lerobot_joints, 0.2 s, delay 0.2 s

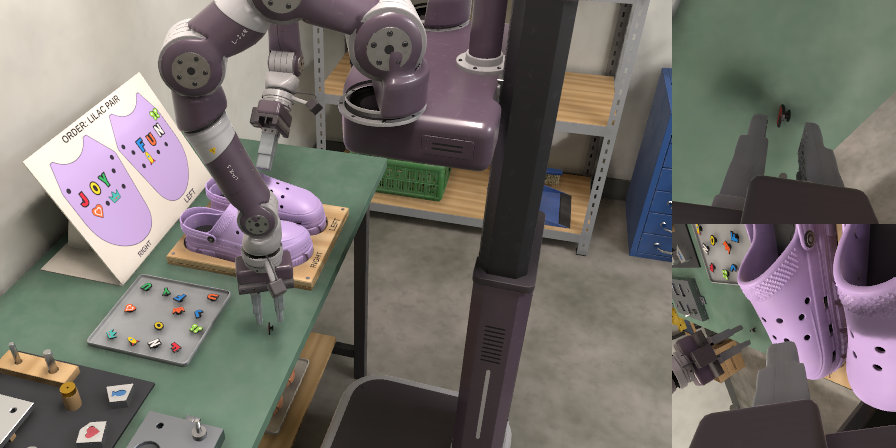R joints -1 52 45 84 -90 -45 88, 366 -27 171, -2 71 -70, 4 -70 -71, 0. L joints 22 60 56 85 -1 -21 -84, 243 262 44, -1 -1 -100, -88 -47 1, 26. Torso joints 932. Base. Camera -174 1099 903, 26 -77 -58, -95 -31 -1
{"right_j1.pos": -0.5, "right_j2.pos": 52.0, "right_j3.pos": 44.5, "right_j4.pos": 84.4, "right_j5.pos": -90.4, "right_j6.pos": -45.2, "right_j7.pos": 87.7, "right_grip.pos": 0, "left_j1.pos": 22.3, "left_j2.pos": 60.2, "left_j3.pos": 56.2, "left_j4.pos": 85.1, "left_j5.pos": -0.8, "left_j6.pos": -21.0, "left_j7.pos": -83.8, "left_grip.pos": 28, "t1.pos": 932.1, "forward.pos": 0.0, "left.pos": 0.0, "turn_left.pos": 0.0}

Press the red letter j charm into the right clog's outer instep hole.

{"right_j1.pos": -0.6, "right_j2.pos": 52.0, "right_j3.pos": 44.5, "right_j4.pos": 84.4, "right_j5.pos": -90.5, "right_j6.pos": -45.2, "right_j7.pos": 87.8, "right_grip.pos": 0, "left_j1.pos": 21.7, "left_j2.pos": 61.0, "left_j3.pos": 55.7, "left_j4.pos": 84.5, "left_j5.pos": 0.2, "left_j6.pos": -19.7, "left_j7.pos": -53.4, "left_grip.pos": 34, "t1.pos": 932.1, "forward.pos": 0.1, "left.pos": 0.0, "turn_left.pos": 0.0}
